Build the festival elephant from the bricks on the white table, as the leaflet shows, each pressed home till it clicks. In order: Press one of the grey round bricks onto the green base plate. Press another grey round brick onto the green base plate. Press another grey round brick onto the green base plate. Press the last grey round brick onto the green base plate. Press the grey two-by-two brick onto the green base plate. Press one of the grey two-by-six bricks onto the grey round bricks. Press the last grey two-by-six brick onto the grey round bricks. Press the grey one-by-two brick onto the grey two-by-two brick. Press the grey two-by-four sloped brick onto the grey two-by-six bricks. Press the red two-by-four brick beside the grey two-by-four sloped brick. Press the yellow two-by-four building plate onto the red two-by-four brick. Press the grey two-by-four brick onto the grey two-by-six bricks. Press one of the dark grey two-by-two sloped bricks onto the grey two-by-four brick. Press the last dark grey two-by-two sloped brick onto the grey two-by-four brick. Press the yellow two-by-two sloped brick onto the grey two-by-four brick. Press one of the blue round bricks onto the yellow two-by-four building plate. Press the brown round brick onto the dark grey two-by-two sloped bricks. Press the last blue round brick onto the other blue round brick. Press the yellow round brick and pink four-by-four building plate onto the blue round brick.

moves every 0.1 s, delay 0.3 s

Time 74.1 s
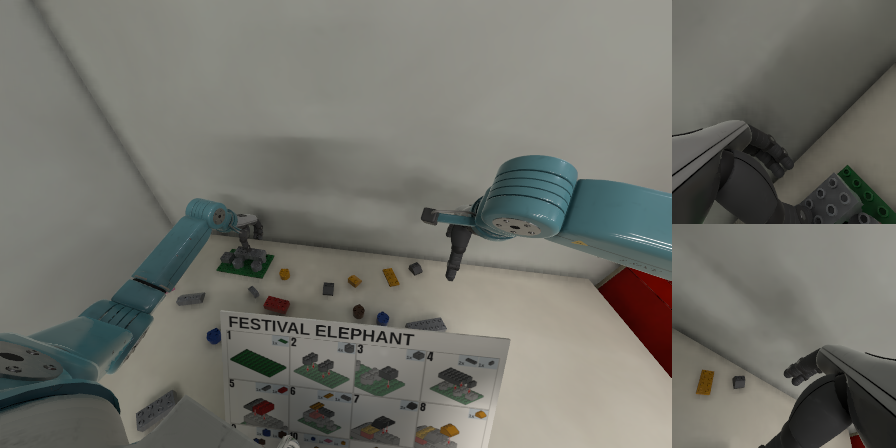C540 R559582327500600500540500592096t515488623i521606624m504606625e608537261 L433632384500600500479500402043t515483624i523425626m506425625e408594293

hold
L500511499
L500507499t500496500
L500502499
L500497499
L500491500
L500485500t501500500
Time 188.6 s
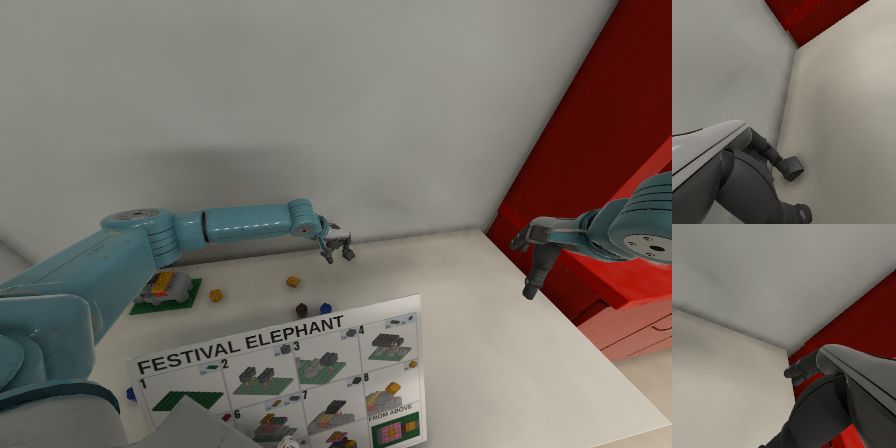C540 R587581317500600500540500592096t515488623i521606624m504606625e625539238 L504629368500600500429500430027t516483624i515424625m507457574e422566321

L514505523
L509505516
L505506509
hold
L501502501
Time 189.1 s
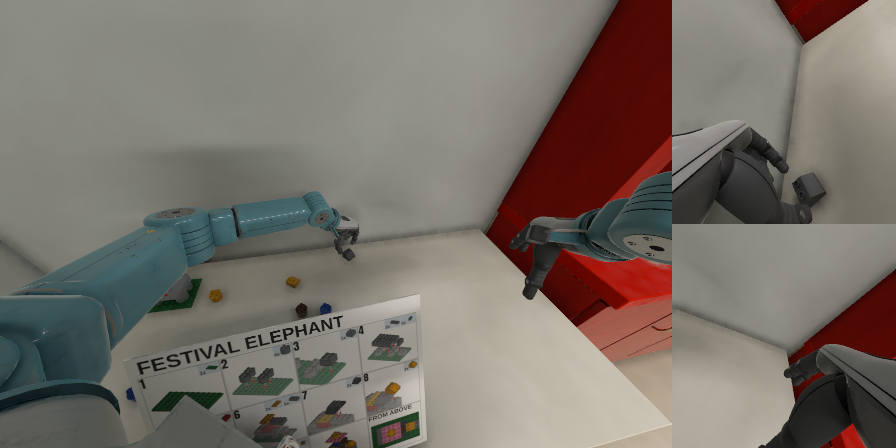C540 R587581317500600500540500592096t515488623i521606624m504606625e625539238 L511632380500600500429500430027t516483624i515424625m507457574e435568323

hold
hold
L499505499
L498512499
L499516500
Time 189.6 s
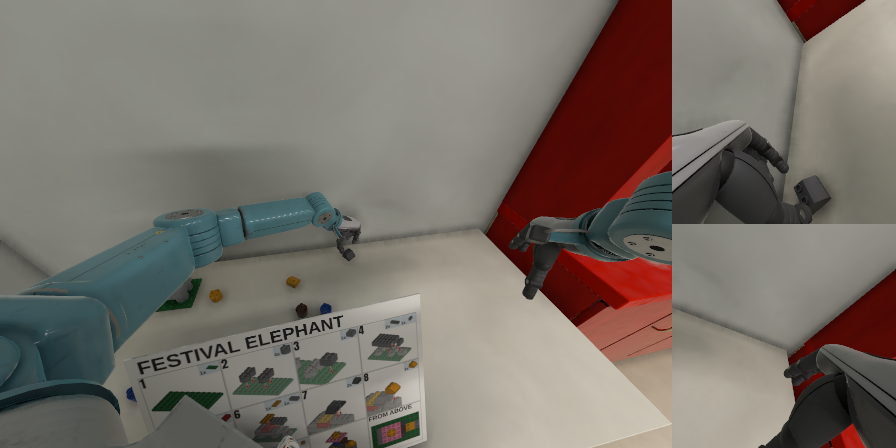C540 R587581317500600500540500592096t515488623i521606624m504606625e625539238 L512633381500600500429500430027t516483624i515424625m507457574e437569323

L500516500
L500510500
hold
L500500500
Lt499497500i500503500
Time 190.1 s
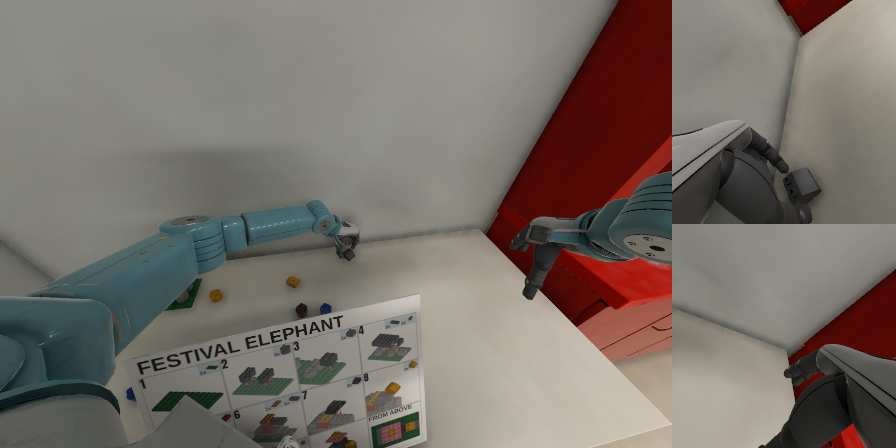C540 R587581317500600500540500592096t515488623i521606624m504606625e625539238 L511640381500600500429500430027t516483624i515424625m507457574e438572322

Lt499491500i500509500
Lt500488500i501512500
Lt500499500i500502500
Lt501494498i501507498m500500499
Lt501487497i502513496m500500497
Lt501482495i502517495
Lm500500497
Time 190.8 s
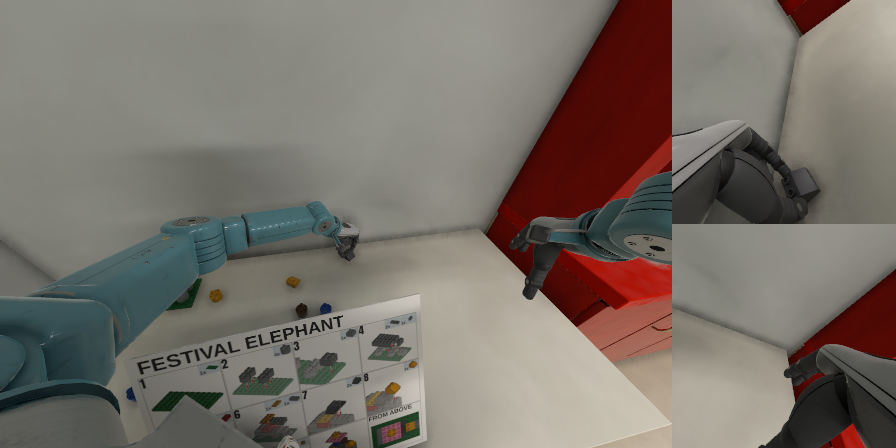C540 R587581317500600500540500592096t515488623i521606624m504606625e625539238 L511640381500600500429500430017t515476624i515431626m507457574e438572322

Lt502483495i502517495m500500497
Lt502483496m500500497
Lm500500497
L499499500
L494496498500501500500m500500497
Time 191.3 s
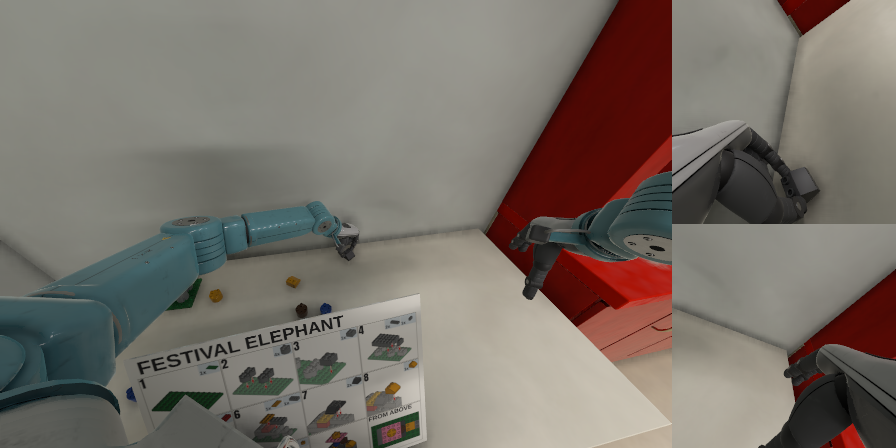C540 R587581317500600500540500592096t515488623i521606624m504606625e625539238 L511640381500600500429500430014t515474624i515433625m507456569e438572322

L486492495500502500500
L475490491500504500500m500500497e469490498
L464490488500506500500
L454490486499507500500
L448490484499508500500m500499499
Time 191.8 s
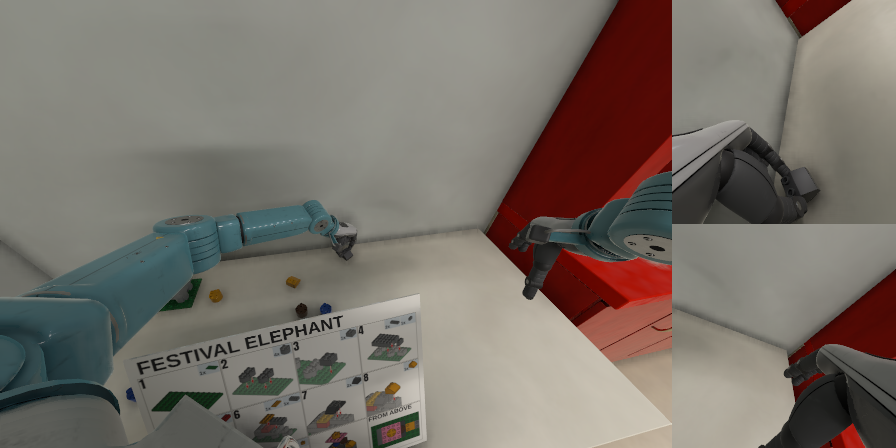C540 R587581317500600500540500592096t515488623i521606624m504606625e625539238 L507638380500600500428500431014t515474624i515433625m507456565e431570322

L446491483499509499500
L445491482499509500500
L444491483499509500500
L444492483499509500500
L444492484500509500500
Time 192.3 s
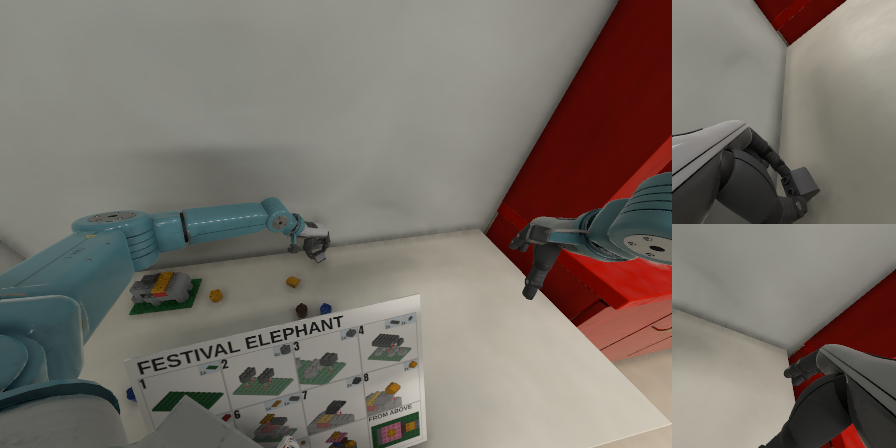C540 R587581317500600500540500592096t515488623i521606624m504606625e625539238 L478632370500600500418500443015t515474624i515433625m507455563e405563313

L444492484500509500500
L444491485499509500500
L444491485499508500500
L444492484499508500500
L444492484499508500500
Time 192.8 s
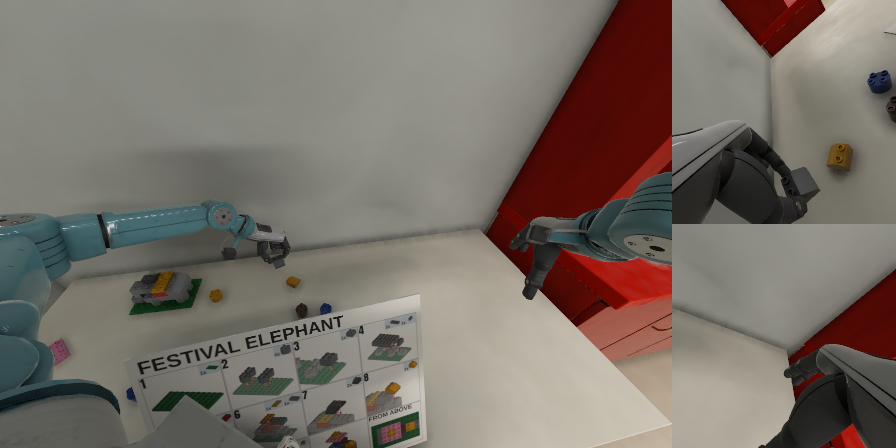C540 R587581317500600500540500592096t515488623i521606624m504606625e625539238 L451628362500600501410500456015t515474624i515433625m507455563e387553299

L445491484500508500500
L445491484500507500500
L445492483499507500500
L445491483500507500500
L446491483500506501500
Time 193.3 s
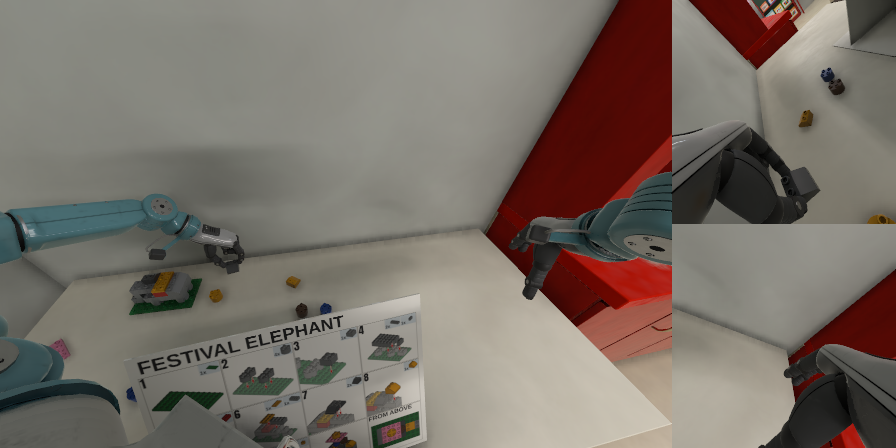C540 R587581317500600500540500592096t515488623i521606624m504606625e625539238 L421623354500600500405500470015t515474624i515433625m507455563e378543288

L447492482500505501500
L452493483499505500500e497498493
L458494485499505500500e498502495
L465496488
L472498490500502501500
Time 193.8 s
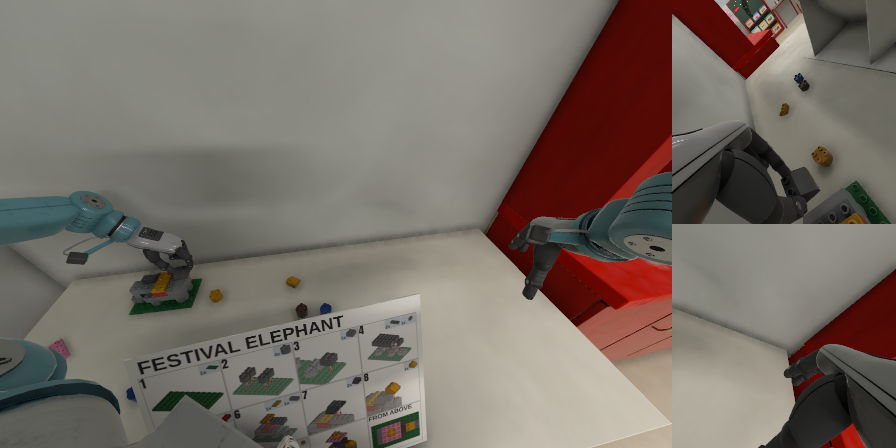C540 R587581317500600500540500592096t515488623i521606624m504606625e625539238 L391619344500600500402500480015t515474624i515433625m507455563e376537282

L480501493500502501500
L488502496
L494502498
hold
Lt501483495
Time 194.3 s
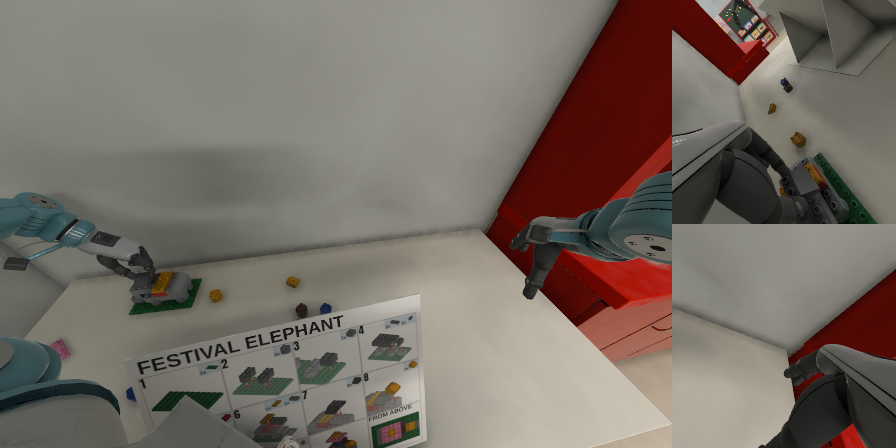C540 R587581317500600500540500592096t515488623i521606624m504606625e625539238 L376617339500600500401500485015t515474624i515433625m507455563e375538281

hold
hold
L500502500500502500500
L500504499
L500509499499502500500
L500512500
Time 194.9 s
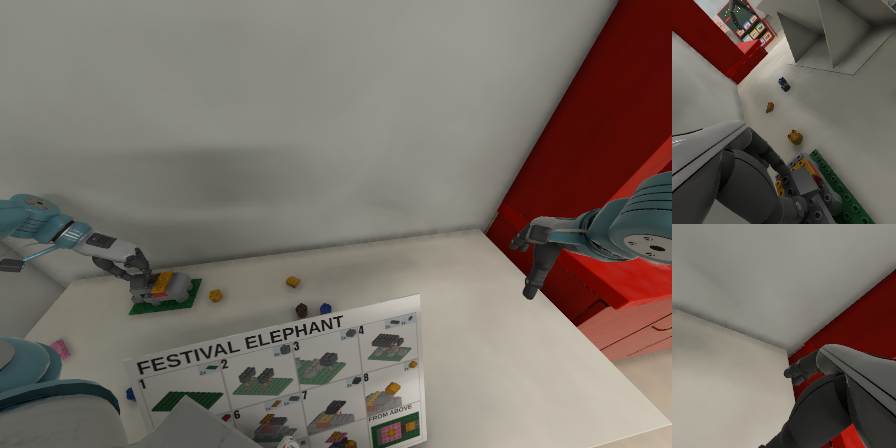C540 R587581317500600500540500592096t515488623i521606624m504606625e625539238 L375618338500600500401500486015t515474624i515433625m507455563e376538282

L501512500500500500500
L500508500
L501505501
L502502502
hold
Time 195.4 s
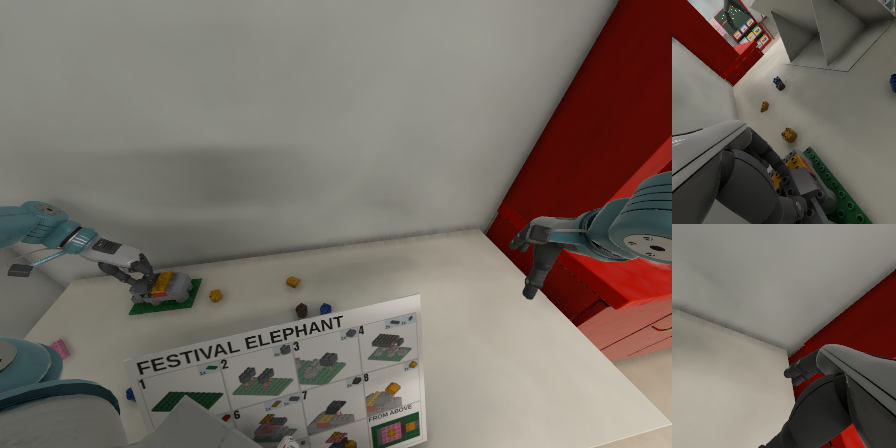C540 R587581317500600500540500592096t515488623i521606624m504606625e625539238 L375623338500600500401500488015t515474624i515433625m507455563e376541284

L501500501
L500501500
L500502500
L500504500
L500505500
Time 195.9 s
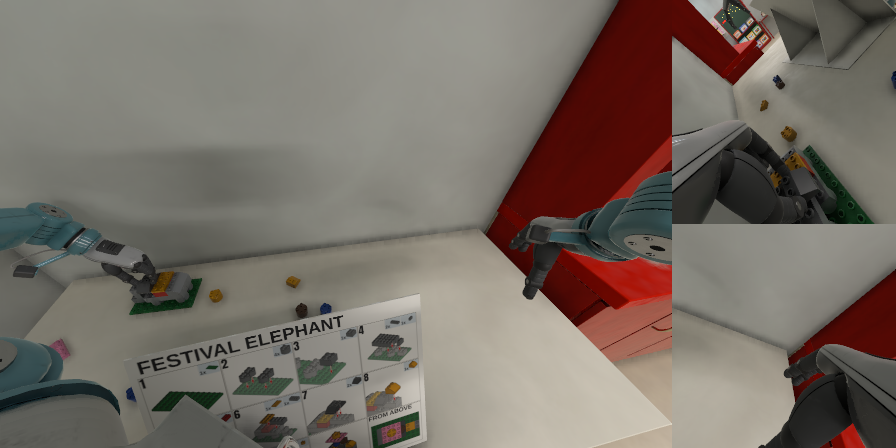C540 R587581317500600500540500592096t515488623i521606624m504606625e625539238 L376623339500600500401500488015t515474624i515433625m507455563e377542284

L500504500
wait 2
L500503500t500491498i502509498
L500501500t500499500i500500501
L500500500t500501500i500499500
Lt500501500i500499500
Lt500502500i500498500
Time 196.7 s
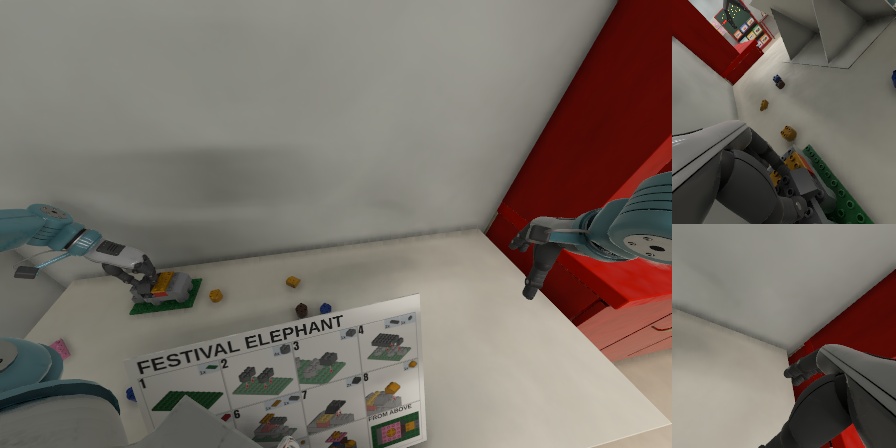C540 R587581317500600500540500592096t515488623i521606624m504606625e625539238 L376624339500600500401500488016t515475624i515432625m507455563e377542285

L500500500t500502500i500497500
Lt500505500i500494500m500501504
Li500494500m500500506
Li500497500m500500506
L500498500m499500506
L500495500m499501505
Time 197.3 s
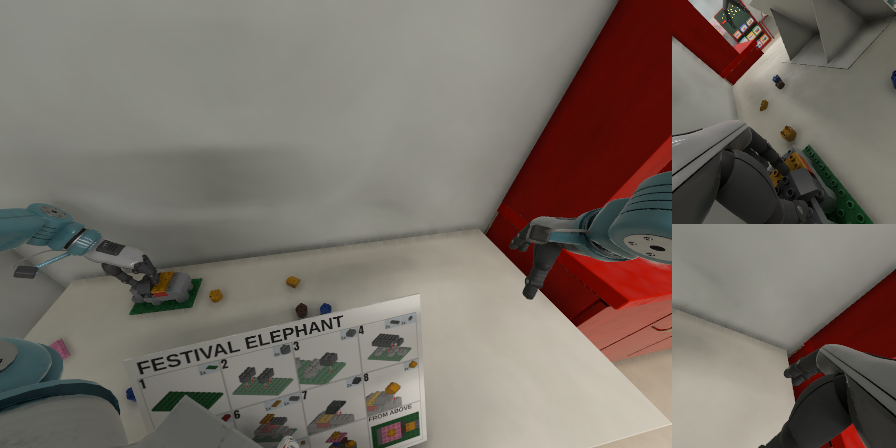C540 R587581317500600500540500592096t515488623i521606624m504606625e625539238 L376624339500600500401500488024t515480624i515426625m507456567e377542284

L500490500
L500486500m500500502
L504488501
L509494501
L513499502
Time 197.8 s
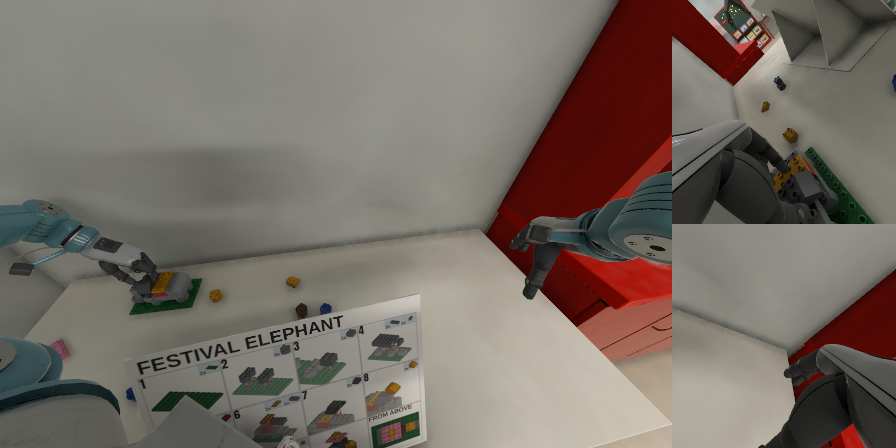C540 R587581317500600500540500592096t515488623i521606624m504606625e625539238 L376620339500600500401500488025t515481624i515425625m506457573e376540283

L514500503
L512501502
L507504501
L503505501
L501506500
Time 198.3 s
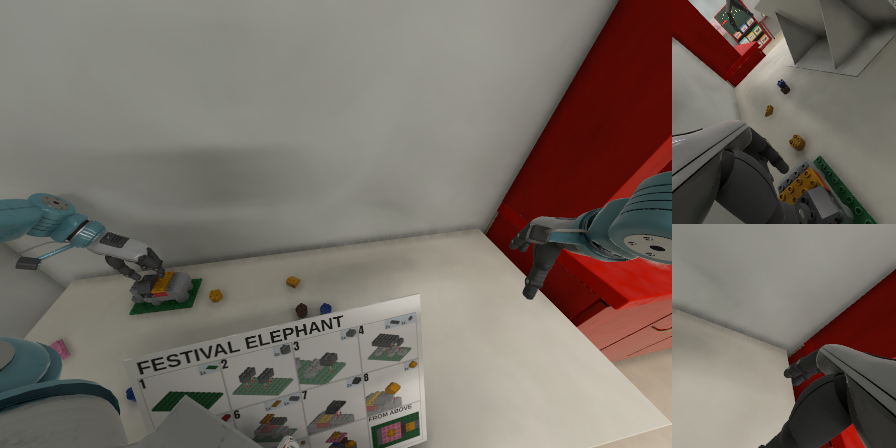C540 R587581317500600500540500592096t515488623i521606624m504606625e625539238 L382618340500600500401500488025t515481624i515425625m506457574e376538281

L500506500
L500506500
L500507500
L500508500
L499507500
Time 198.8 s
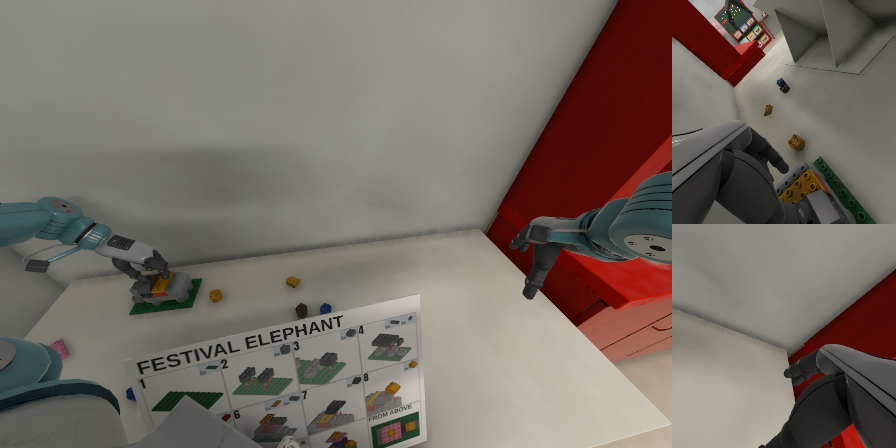C540 R587581317500600500540500592096t515488623i521606624m504606625e625539238 L382621340500600500401500488025t515480624i515425625m506457574e376539283

Lt500502501
Lt500503501
Lt500504501
hold
L500505499t500505501
L500503499
L499500500
L499496500t501505501
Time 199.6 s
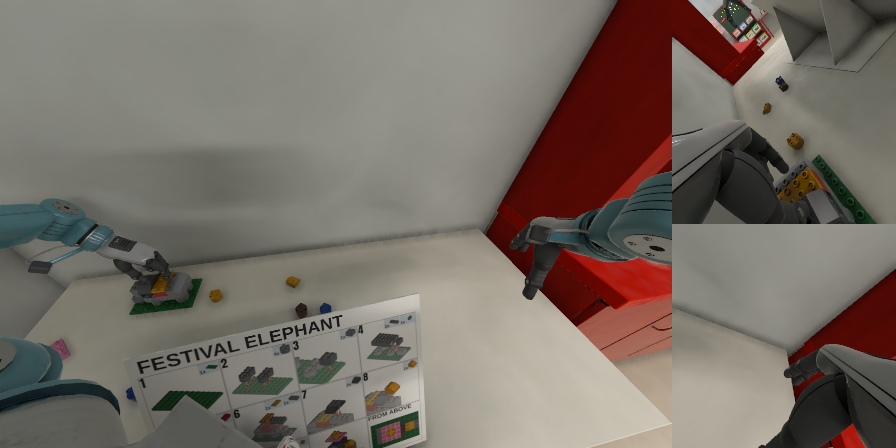C540 R587581317500600500540500592096t515488623i521606624m504606625e624539238 L382622340499600500401499488024t515479624i515425625m506457574e376539283

L499492500t501505501
L500487500
L500483500t500499500
L500482500t499497499
L500484500
